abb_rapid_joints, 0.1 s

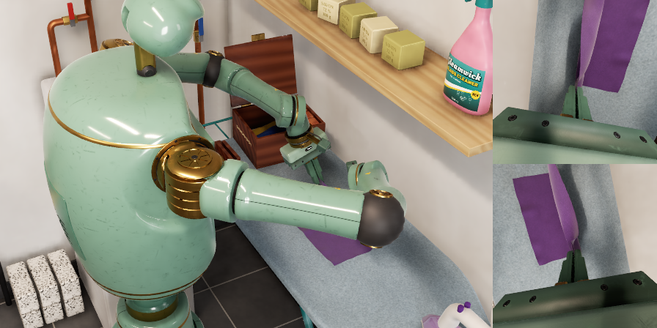R joints 93 45 -114 107 -118 51 -40, 477 -149 960, 24 33 -92, 96 3 26, 2. L joints 69 27 -82 106 80 -96 18, 467 53 965, 32 -14 -94, -95 -3 -32, 2. Torso joints 403. Base. Camera -268 -1173 2016, 33 75 -58, 91 -41 -1
T_ROB_R: MoveAbsJ [93.5,44.5,-114.1,107.1,-117.7,50.6,-39.6], vmax, fine, tool0;
T_ROB_R: g_MoveTo 2.1;
T_ROB_L: MoveAbsJ [68.8,27.0,-82.4,106.2,79.7,-96.0,18.1], vmax, fine, tool0;
T_ROB_L: g_MoveTo 1.8;
Set_torso [403.4];
Set_base [0.0,0.0,0.0];

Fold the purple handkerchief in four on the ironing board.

T_ROB_R: MoveAbsJ [92.3,46.5,-115.2,111.9,-125.8,50.0,-33.7], vmax, fine, tool0;
T_ROB_R: g_MoveTo 4.3;
T_ROB_L: MoveAbsJ [66.9,27.3,-84.6,110.8,74.7,-97.6,23.9], vmax, fine, tool0;
T_ROB_L: g_MoveTo 0.0;
